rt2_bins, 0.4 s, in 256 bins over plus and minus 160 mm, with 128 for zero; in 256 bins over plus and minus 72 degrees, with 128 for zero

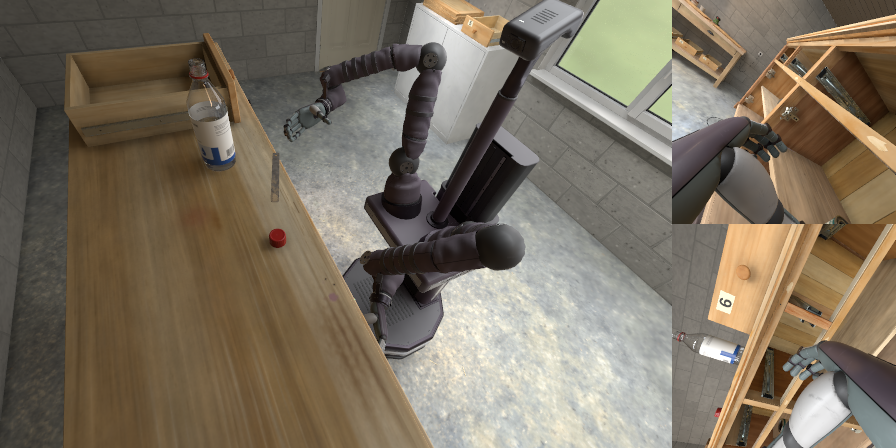R 417 -305 358, 34 93 15, 92 -29 -26, 114, tips 15 -24 137, 21 109 141, 4 109 141, -13 110 136, -28 111 118. L 558 317 120, 98 12 -19, 12 -99 1, 96, tips 15 14 140, 21 -97 141, 4 -98 141, -12 -98 136, -28 -101 121. Camera 770 496 973, -34 -52 -79, -90 43 10

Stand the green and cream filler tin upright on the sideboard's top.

0 128 128 128 128 128 128 0 128 128 128 128 128 128 128 128 128 128 128 128 128 128 128 185 107 98 128 128 120 40 128 128 128 128 128 128 128 128 128 128 128 128 128 128 128
